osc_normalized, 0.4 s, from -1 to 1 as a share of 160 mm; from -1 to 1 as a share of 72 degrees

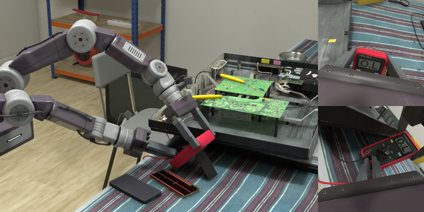R 556 384 50, 71 59 -39, 62 -25 75, 9. L 665 397 127, 73 -6 -68, -10 -100 -1, 82. Camera 1307 -957 866, -47 79 -39, 86 52 1

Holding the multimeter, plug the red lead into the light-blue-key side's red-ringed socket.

[0.000, -0.003, 0.002, 0.003, 0.003, -0.001, 0.64, 0.001, 0.000, -0.004, 0.002, 0.000, -0.003, -0.76]
